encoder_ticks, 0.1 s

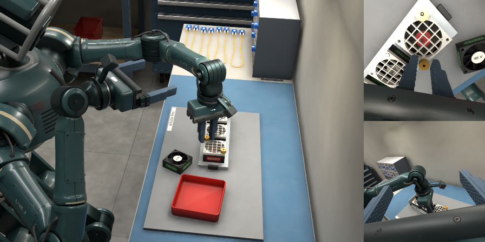R joints 64 41 -8 132 -108 75 30, 417 -141 357, 72 69 -7, 68 -73 -8, 110. L joints 94 12 -81 68 -90 101 -4, 535 42 68, -1 0 -100, -87 -50 1, 22. Torso joints 300. Base. Camera 563 -1094 917, -7 81 -58, 99 10 2
2773,2517,1958,3550,818,2907,2395,110,3117,2187,1130,2822,1027,3199,2002,22,300,0,0,2048

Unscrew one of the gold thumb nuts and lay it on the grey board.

2773,2517,1958,3550,818,2907,2395,110,3116,2189,1131,2823,1027,3197,1684,22,300,0,0,2048
